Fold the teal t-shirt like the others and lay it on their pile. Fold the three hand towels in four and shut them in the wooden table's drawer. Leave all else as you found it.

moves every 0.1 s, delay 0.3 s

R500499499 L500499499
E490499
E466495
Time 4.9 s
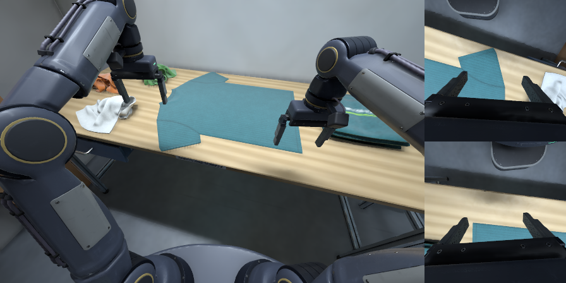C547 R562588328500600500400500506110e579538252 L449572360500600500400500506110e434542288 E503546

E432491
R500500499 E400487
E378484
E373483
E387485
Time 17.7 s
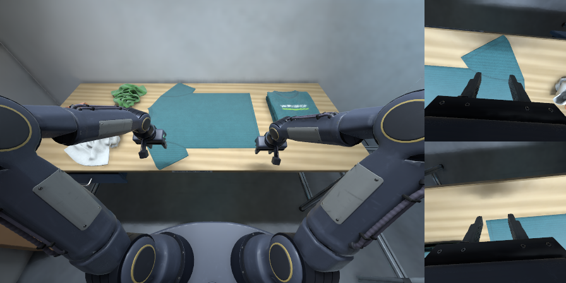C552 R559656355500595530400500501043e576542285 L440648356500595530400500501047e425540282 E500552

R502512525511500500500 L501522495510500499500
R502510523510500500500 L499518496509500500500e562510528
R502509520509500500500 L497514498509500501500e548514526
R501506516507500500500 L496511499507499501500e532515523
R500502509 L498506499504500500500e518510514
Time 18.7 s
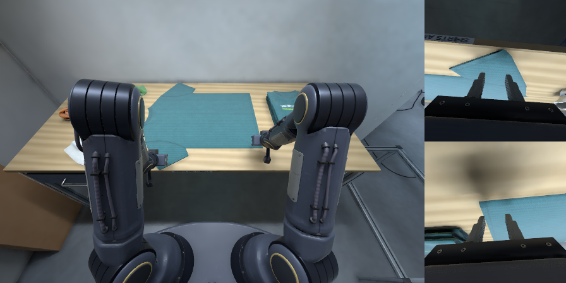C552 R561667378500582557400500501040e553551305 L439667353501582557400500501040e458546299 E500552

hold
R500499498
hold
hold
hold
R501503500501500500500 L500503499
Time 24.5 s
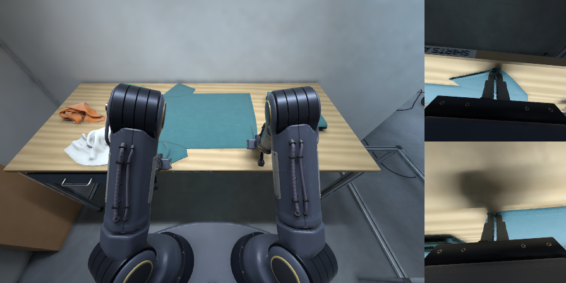C552 R557676380501581558400501501005e542559313 L441676354501582558400500501004e464554309 E500552

R500496491497500501500 L500495491497500501500
R501494484496501501495 L500493485495500500500
R500494479495500500500 L499492479493501500500
R500495476494500500500 L499494476493500500500
R500497475494500500500 L500497475492500500500
R501499474495500500500 L500499474491500500500
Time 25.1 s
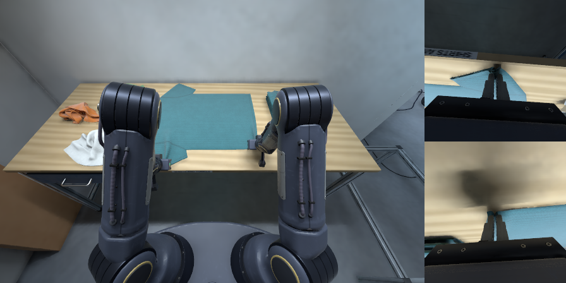C552 R557675376500584555400500501004e545555310 L441674351500584554400500501004e462551305 E500552

R500500473495500500500 L499499473491500500500
R500500473494500500500 L499499473492500500500
R501500473494500500500 L500499474492500500500
R501500473495500500500 L500500474492500500500
R500499474495500500500 L499500473491500500500
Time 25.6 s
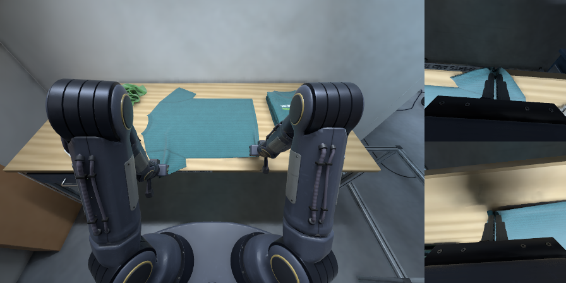C552 R557674363500589546400500501003e551550304 L441673338500591541400500501004e453544297 E500552

R499499474495500500500 L499499473491500500500
R500500473494500500500 L500499473492500500500
R501500473494500500500 L500499474492500500500
R501500473495500500500 L500499473492500500500
R500499474495500500500 L500499473492500500500
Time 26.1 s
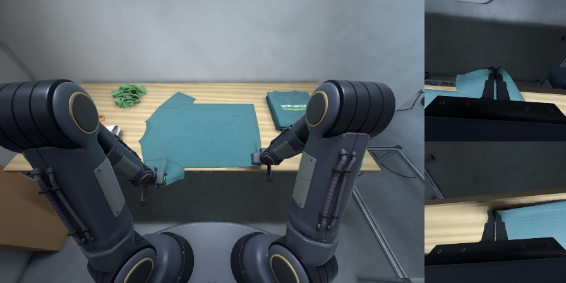C552 R557673351500592538400500501003e555546299 L440673325500596528400500501004e442540289 E500552

R500499475495500500500 L500499475492500500500
R500499479496500500500 L500499479493500500500
R500500485497500500500 L500499485495500500500
R500500492 L500500492
hold
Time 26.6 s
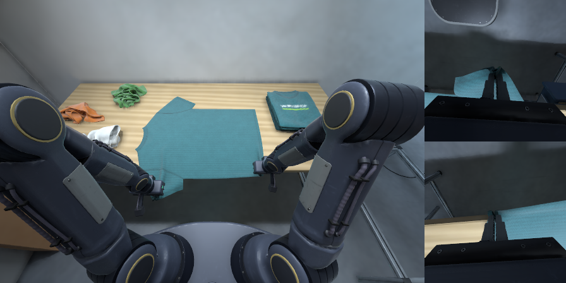C552 R557673337500596529400500501003e559543293 L440672312500599514400500502004e433538283 E500552

hold
hold
hold
hold
hold
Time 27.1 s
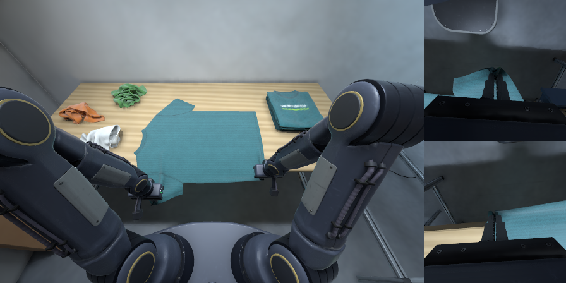C552 R557673332500597526400500501003e560542292 L440672306500600508400500501004e431538282 E500552

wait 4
R500498500498500500500 L500494501
R500495501497500500500 L500488504499500500500
R501492501495500500500e529502493 L500481507497500500500
R500490502493500500500e532503492 L500475510496500500500
R501488504492500500500 L501472512497500500500
R500488504492499500500 L501473512497500500500
R500488505493500500500 L500473513496500500500
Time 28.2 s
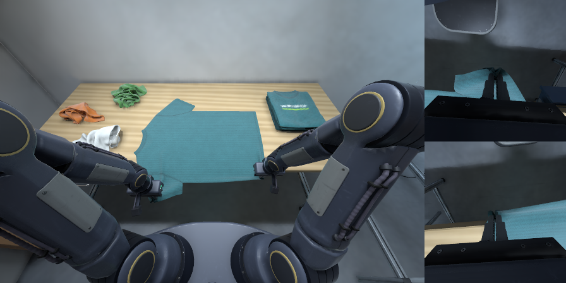C552 R557672332500598521400500501003e567543290 L440668308500600506400500501004e427537276 E500552

R500489505493500500500 L500475515495499500500
R500490506492500500500 L500477517495499500500
R499490508492500500500 L501478518494500500500
R499489509492500500500 L500478519494501500500
R500489509492500500500 L500479520494500500500
